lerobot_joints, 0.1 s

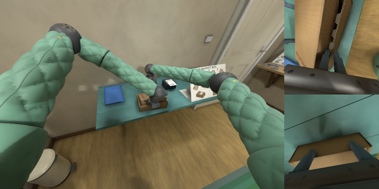R joints 85 19 -96 74 98 -95 39, 856 -14 71, -29 -9 -95, 27 -96 0, 100. L joints 109 16 -125 117 67 -69 33, 683 -23 77, 42 12 -90, -86 -26 -44, 14. Torso joints 624. Base. Head 4 39. Camera 150 13 615, 77 6 -64, 8 -100 0
{"right_j1.pos": 85.4, "right_j2.pos": 19.0, "right_j3.pos": -95.5, "right_j4.pos": 73.6, "right_j5.pos": 98.4, "right_j6.pos": -95.5, "right_j7.pos": 38.8, "right_grip.pos": 91, "left_j1.pos": 108.6, "left_j2.pos": 16.5, "left_j3.pos": -124.6, "left_j4.pos": 117.2, "left_j5.pos": 67.2, "left_j6.pos": -68.7, "left_j7.pos": 33.3, "left_grip.pos": 13, "t1.pos": 623.9, "forward.pos": 0.0, "left.pos": 0.0, "turn_left.pos": 0.0, "pan.pos": 4.4, "tilt.pos": 38.8}

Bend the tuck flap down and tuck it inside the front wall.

{"right_j1.pos": 86.0, "right_j2.pos": 19.0, "right_j3.pos": -95.1, "right_j4.pos": 73.8, "right_j5.pos": 98.8, "right_j6.pos": -96.4, "right_j7.pos": 38.8, "right_grip.pos": 91, "left_j1.pos": 108.5, "left_j2.pos": 16.5, "left_j3.pos": -124.6, "left_j4.pos": 117.2, "left_j5.pos": 67.1, "left_j6.pos": -68.7, "left_j7.pos": 33.3, "left_grip.pos": 13, "t1.pos": 624.0, "forward.pos": -0.1, "left.pos": 0.0, "turn_left.pos": 0.0, "pan.pos": 4.4, "tilt.pos": 38.8}
